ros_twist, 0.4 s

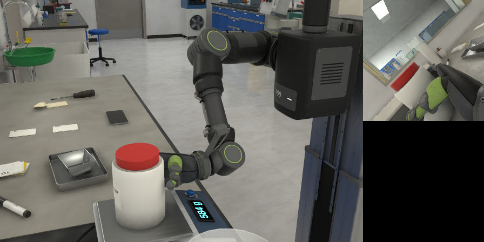R 548 189 157, 70 72 0, 72 -70 0, 83, tips 16 -11 109, 24 111 102, 6 115 107, -12 115 102, -32 107 84. Camera 673 854 533, -27 -89 -35, -96 30 -1

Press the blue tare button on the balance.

twist: {linear: {x: -0.091, y: -0.079, z: 0.000}, angular: {x: -0.40, y: 0.01, z: 0.19}}
gripper: {position: 0.083}
thumb: {thumb_x: 0.000, thumb_y: 0.000, thumb_z: 0.000}
index: {index_x: 0.000, index_y: 0.003, index_z: -0.002}
middle: {middle_x: 0.000, middle_y: 0.000, middle_z: 0.000}
ring: {ring_x: 0.000, ring_y: 0.000, ring_z: 0.000}
little: {little_x: 0.000, little_y: -0.002, little_z: 0.003}
